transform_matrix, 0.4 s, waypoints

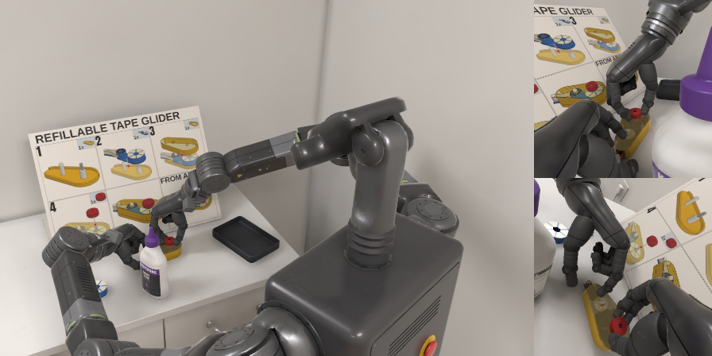R 582 -94 38, 0 0 -100, 87 48 0, 18, tips 16 29 124, 24 62 125, 6 61 125, -9 40 58, -21 40 52. L 574 -16 30, -27 -51 -81, -59 76 -28, 18, tips 15 -23 124, 15 -70 125, 6 -44 74, -10 -40 66, -21 -39 60. Camera -331 612 894, 56 -65 -51, -73 -68 5
right matrix: -0.485 0.875 -0.001 0.582 0.875 0.485 -0.003 -0.094 -0.002 -0.003 -1.000 0.038; gripper: 0.018; thumb: 0.016 0.029 0.124; index: 0.024 0.062 0.125; middle: 0.006 0.061 0.125; ring: -0.009 0.040 0.058; little: -0.021 0.040 0.052
left matrix: -0.761 -0.588 -0.274 0.574 -0.402 0.759 -0.512 -0.016 0.509 -0.280 -0.814 0.030; gripper: 0.018; thumb: 0.015 -0.023 0.124; index: 0.015 -0.070 0.125; middle: 0.006 -0.044 0.074; ring: -0.010 -0.040 0.066; little: -0.021 -0.039 0.060

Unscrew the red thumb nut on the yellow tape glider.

right matrix: -0.539 0.842 0.004 0.583 0.842 0.539 0.001 -0.095 -0.001 0.004 -1.000 0.039; gripper: 0.023; thumb: 0.016 0.026 0.124; index: 0.024 0.064 0.126; middle: 0.007 0.064 0.126; ring: -0.009 0.040 0.059; little: -0.021 0.040 0.054
left matrix: -0.756 -0.591 -0.282 0.573 -0.410 0.763 -0.500 -0.015 0.510 -0.262 -0.819 0.022; thumb: 0.015 -0.024 0.124; index: 0.014 -0.067 0.125; little: -0.022 -0.039 0.060
